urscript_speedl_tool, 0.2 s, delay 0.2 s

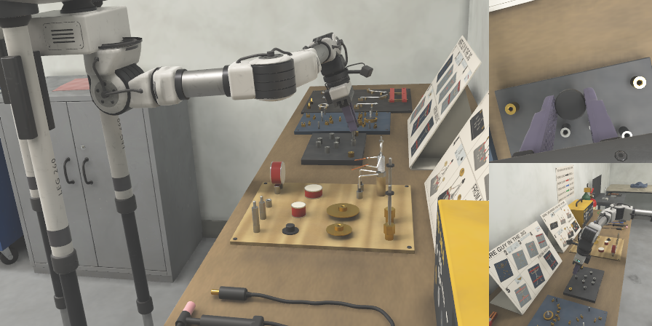R 263 452 1479, 29 95 -8, -24 0 -97, 31. Base. Camera 521, -3 34 94, 100 8 0

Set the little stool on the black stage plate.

speedl(in_tool([-0.007, -0.001, 0.022, 0.00, 0.00, 0.00]), a=5)
rq_move(253)
set_base([0.000, 0.000, 0.00])
